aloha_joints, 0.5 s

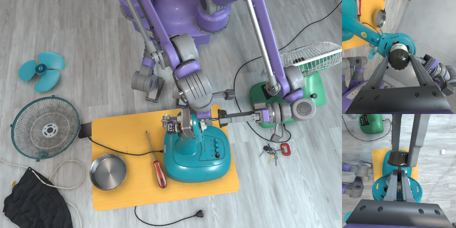R joints -37 31 88 7 73 110, 450 244 726, -7 27 -96, 97 24 0, 8. L joints 38 30 120 77 110 -168, 442 289 740, 23 -93 -27, 55 -11 83, 63. Torso joints 63. Camera 810 194 1548, -39 -9 -92, -22 97 0
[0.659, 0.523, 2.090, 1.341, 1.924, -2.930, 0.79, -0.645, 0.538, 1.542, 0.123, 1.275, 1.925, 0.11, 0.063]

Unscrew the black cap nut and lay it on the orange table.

[0.659, 0.526, 2.088, 1.340, 1.931, -1.895, 0.66, -0.646, 0.536, 1.541, 0.122, 1.277, 1.930, 0.00, 0.063]
